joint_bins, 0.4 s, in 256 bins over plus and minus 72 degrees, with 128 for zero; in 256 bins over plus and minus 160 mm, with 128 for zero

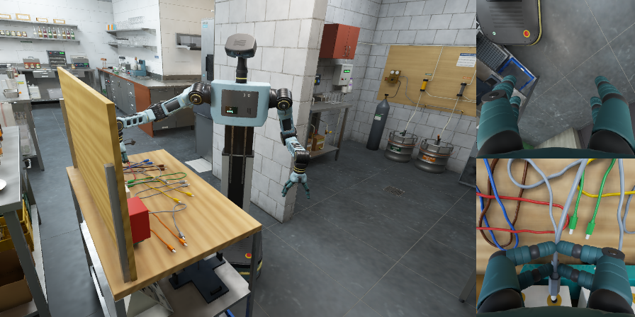R joints -26 57 33 86 62 -93 -63, 306 -600 944, -2 3 -100, 73 68 0, 0, tips 19 -6 108, 19 8 109, -19 9 109, -19 -10 110. L joints -29 14 13 121 18 -95 -94, 272 339 835, 0 0 -100, 0 100 0, 112, tips 19 66 131, 19 -66 131, -19 -66 131, -19 66 131. Torso joints 815. Base. Camera 1507 61 1540, -92 -3 -39, -6 100 5

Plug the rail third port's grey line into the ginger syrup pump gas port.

133 131 123 122 129 130 126 0 128 128 128 128 128 128 128 127 127 128 129 127 128 128 128 128 128 128 128 255 128 128 128 128 128 128 128 128 128 128 128 128 128 128 128 128
